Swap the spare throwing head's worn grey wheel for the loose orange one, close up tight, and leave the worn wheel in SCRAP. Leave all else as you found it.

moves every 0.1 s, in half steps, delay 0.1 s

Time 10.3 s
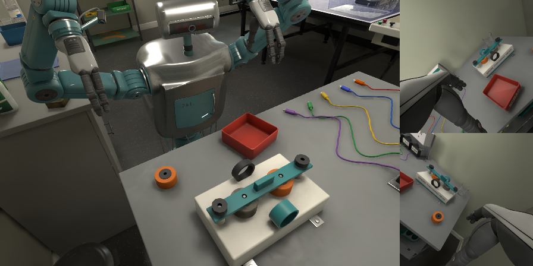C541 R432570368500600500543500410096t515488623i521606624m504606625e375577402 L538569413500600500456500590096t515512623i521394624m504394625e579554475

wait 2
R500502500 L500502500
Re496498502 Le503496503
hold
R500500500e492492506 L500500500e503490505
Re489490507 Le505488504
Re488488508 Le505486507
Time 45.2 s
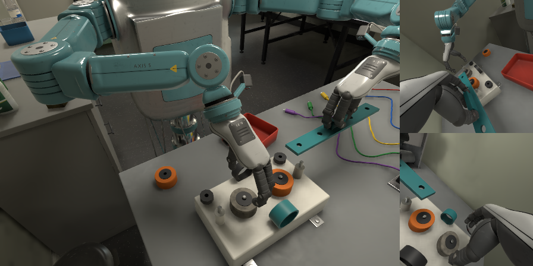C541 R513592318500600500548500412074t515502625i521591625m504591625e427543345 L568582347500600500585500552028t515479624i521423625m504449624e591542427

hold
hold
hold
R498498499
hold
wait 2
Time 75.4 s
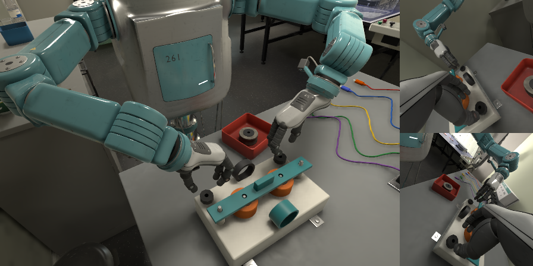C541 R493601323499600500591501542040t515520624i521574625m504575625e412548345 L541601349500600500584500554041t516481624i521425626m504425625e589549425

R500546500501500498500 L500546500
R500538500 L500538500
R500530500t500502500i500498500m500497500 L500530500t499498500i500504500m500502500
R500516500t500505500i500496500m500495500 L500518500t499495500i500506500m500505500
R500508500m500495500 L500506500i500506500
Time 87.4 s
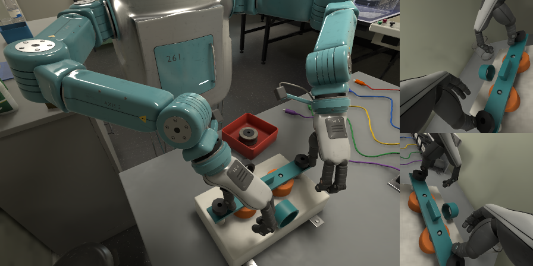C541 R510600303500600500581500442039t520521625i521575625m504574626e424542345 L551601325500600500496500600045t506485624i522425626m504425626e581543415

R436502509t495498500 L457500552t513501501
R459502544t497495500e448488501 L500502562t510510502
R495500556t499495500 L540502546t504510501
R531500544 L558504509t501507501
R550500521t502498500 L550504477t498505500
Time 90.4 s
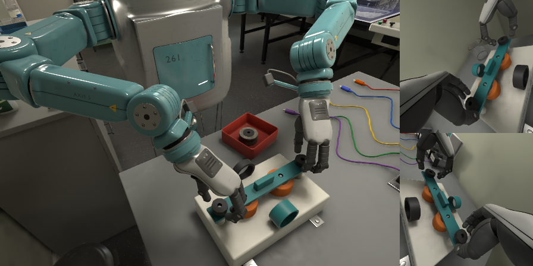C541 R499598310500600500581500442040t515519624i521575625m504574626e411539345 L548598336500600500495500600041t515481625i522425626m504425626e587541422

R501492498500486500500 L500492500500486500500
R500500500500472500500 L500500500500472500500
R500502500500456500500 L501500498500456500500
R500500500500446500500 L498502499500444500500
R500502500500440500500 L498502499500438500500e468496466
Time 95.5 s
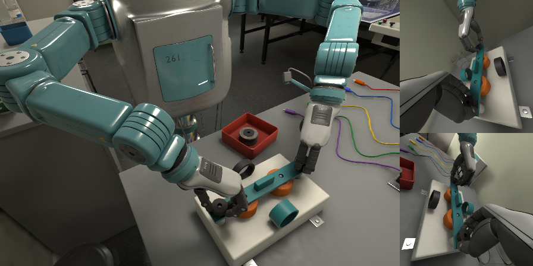C541 R500601310500600501599500483022t511528624i522565625m504564625e413546345 L548601336500600500545500589022t517473625i522436626m505436625e588544423

L500498500498552499500
L500498500500552500500
L500498500500552500500
L500498500498552499500
L502498501500552497500
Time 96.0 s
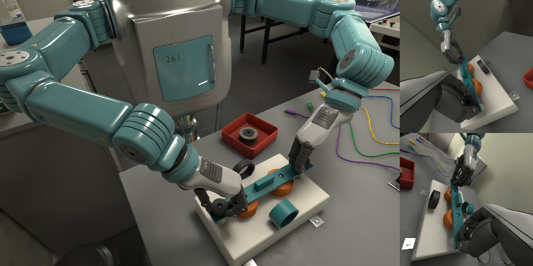C541 R500601310500600501599500483022t511528624i522565625m504564625e413546345 L548601336499600500578501562022t519473625i522436626m505436625e584549420

L502498501501552498500t500472489m500507497
L502500501501546498500
L500500500498526499500
L499498502
Lt497473490i498521492
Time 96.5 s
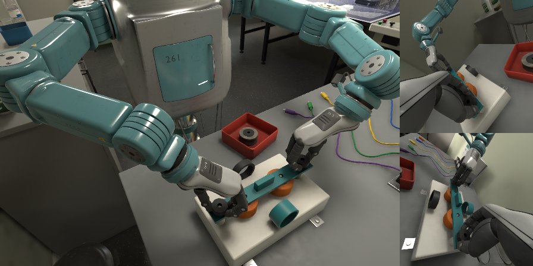C541 R500601310500600501599500483022t512528624i522565625m504564625e413546345 L549601336500600499595500532022t520472624i522435626m504436625e576551411

hold
hold
L502498501
L503496503e503490500
L502496504
hold
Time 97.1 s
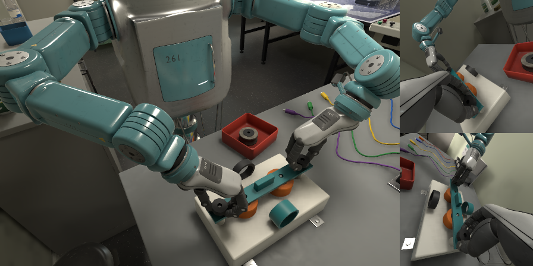C541 R500601310500600501599500483022t513527624i521565625m504563625e413546345 L549601337500600500595500532022t519472624i522435626m504436625e576551412

Lt497473490
hold
Rt513527490m500491496 Lt497474491i498520493
Rt508513497i499492498m500496499 Lt499487497i499510497m500504499
R500498503t500499500i500501500m501500500 L502494501t501500500i501500500m500501500
Rm501501500 Lt501501500i501499500m500499500
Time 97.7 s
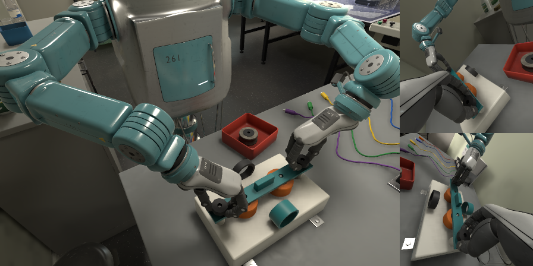C541 R500601310500600501599500483022t512527624i521565625m503563625e413546345 L549601337500600499595500532022t517472624i521434626m504435625e576550412

Rt501498500i500501500m500501500 Lt501501500i500499500m500499500
Rt502498500i500502500m500502500 Lt500502499i500499499m500498499
Rt501497500i500503500m500503500 Lt500503499i500498499m500497499
R500490500t502493500i500509500m500510499 L502500501500472500500t498507500i500492499m500492499
R500474500t502498500i500504500m500508499 L502500501500430500500t498505500i499493499
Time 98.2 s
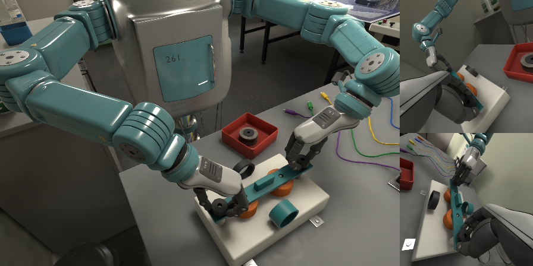C541 R500601310500600501598500482029t513524624i522568625m504567626e412546345 L549601337500600499595500531028t518475624i522431626m504432625e576550412

R489458501t502497500i500505500m500507499 L500500503502412501500t498503501i499496500m500496501
R469448500t501493500i500507500m500507500 L499498502499414502500t498501500e541466542
R453446497t501488500i500513500m500511500 L497500500499420502500i500501500
R444452498t501483500i500517500m500515500 L497500500500422503500i500501500
R440458500t500485500i499514500m500514500 L499500502500424503500i500501500e505488507
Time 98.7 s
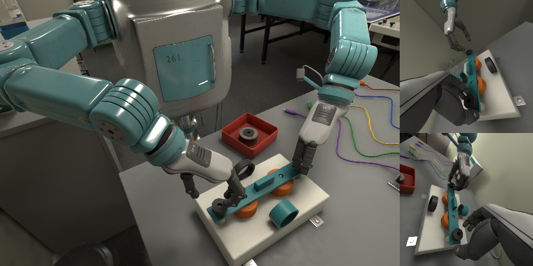C541 R492589310500600501598500482054t515513624i522582626m504582625e404540346 L549601337501600500546500589039t516480624i521426625m504426626e588542424

R442462501t500490500 L500500500499422502500e497506495
R450470501 L500500500500412500500
R463480501 L500498497500402500500
R480488499 L501498496500396500500
L501500498500394500500
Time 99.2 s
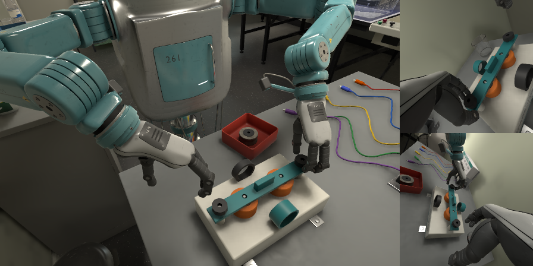C541 R480581310500600501598500482078t515500624i521593626m504593625e394538349 L549601337500600500468500595039t515480624i521426625m504426626e583543418

L501500498498394499500e433502440
L500500500498400499500t500498500i500503500m501504499
L499502502501436498500t500496500i500505500m501506499
L499504502503476500500i500505500m500506500
Lt500496500i500505500m500505500
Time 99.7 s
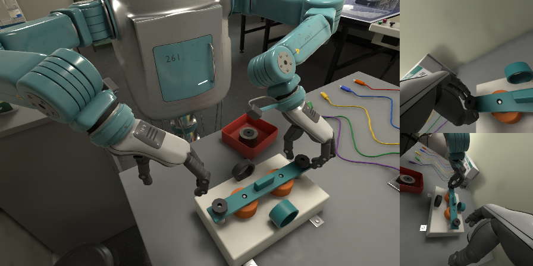C541 R479581310500600501598500482078t515500624i521594626m504593625e394538349 L549601337500600500412501547035t516479624i521429625m504429625e571544407

Lt500496500i500505500m500504500
Li500505500m500505500
Lt499501500i500500499m500505500
Li500500499m500505500
Lt500495499i500505499m500501499
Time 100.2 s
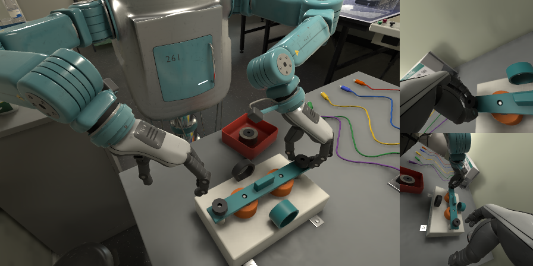C541 R479581310500600501598500482078t515500624i521594626m504593625e394538349 L549601337500600500411500545026t515476625i521433626m504436625e570544407

Lt501484497i500512498m500504498
Lt502479494i499515496m500505497
Li499514496m500506498
Lt502481495i499515496m500507498
Lt503480494i499516495
Lt503478493i499517494m501508497
Lt503481495i499514496m501506498
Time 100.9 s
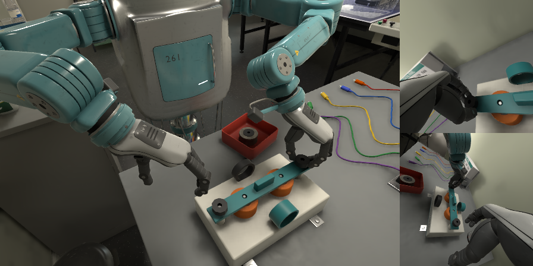C541 R479581310500600501598500482078t515500624i521594626m504593625e394538349 L549601337500600500411500545022t514474624i521435625m504438625e570544407

L498502499t503478494i499516495m501507497
Lt503476492i499518494
Lt504473491i499519493m500508496
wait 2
L500500500500522500500
L500500500500544500500
L500500500500552500500e538490529
L498500499500552500500
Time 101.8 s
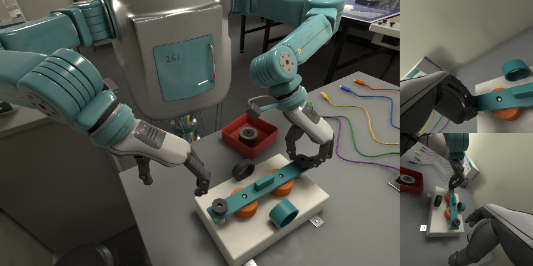C541 R479581310500600501598500482078t515500624i521594626m504593625e394538349 L549601337500600500419500559021t517473624i520435625m504439624e574544409

L497500497500554500500t499474491i500520493m501505498
L497500497500554500500
L497500497499554502500
L496500499500552503500t496475491e527496527
L496500499502540501500
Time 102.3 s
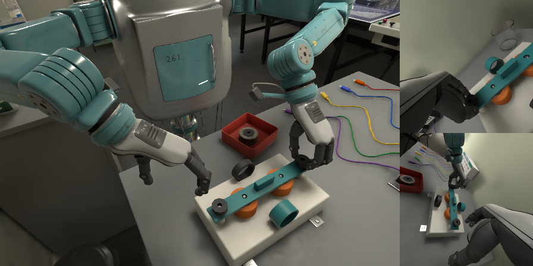C541 R480581311500600501598500482078t515500624i521594626m504593625e394538349 L550601337500600500460500592020t521472624i520434625m504441624e584543419

L494500498500526500500t493475491i500521492
R497500500 L493500499500520500500
L494500501499520502500
L493500499500520503500t492476491
L493500499502520501500
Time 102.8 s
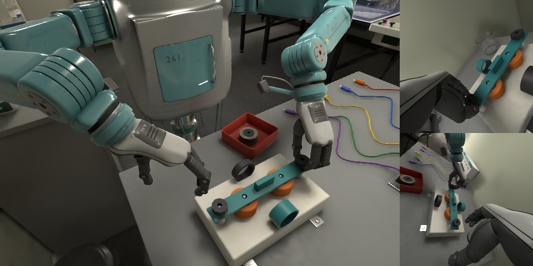C541 R479581310500600501598500482078t515500624i521594626m504593625e394538349 L550601337500600500479500598020t521472624i519434625m504441624e586543421

L499500502500494500500t490476491i501522492
hold
hold
L497500500500502500500
Lt489476491
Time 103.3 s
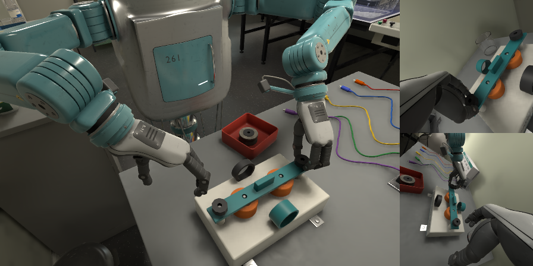C541 R479581310500600501598500482078t515500624i521594626m504593625e394538349 L550601337500600500479501598020t520472624i521434625m504440624e586543421

Lt495485496i500513496m500502499
L497498500t499497500i500502500m500501500
Lt500501500i500499500m500499500
Lt499501500i500499500m500498500
Lt499502500i500498500m500498500
Lt499502500i500498500m500497500
L498492499t498507500i500493500m500489500
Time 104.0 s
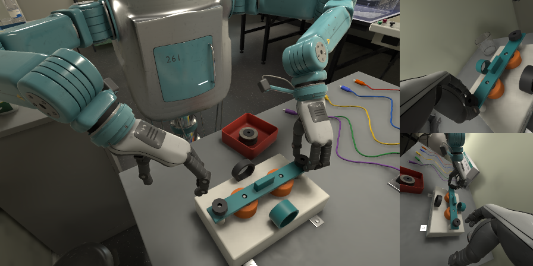C541 R479581311500600501598500482078t515500624i521594626m504593625e394538349 L549601337500600499480501598025t520474624i521431626m504438625e586543421

L498478499t497506500i500493499m500485500
L502460507t496502500i500498499m500491500
L516442528t497505500i500496499m500493500
L529434550t498510500i500491500m500492500
L539438566t499515500i500485500m500487500e539462563
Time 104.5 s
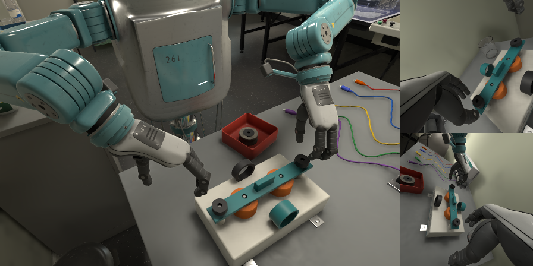C541 R479581310500600501598500482078t515500624i521594626m504593625e394538349 L551591341500600499480501598042t517481624i521424625m504424625e588539424

L542450566t499517500i500483500m500484500
L532466549i500490500
L519480531
L508492512
L503498503
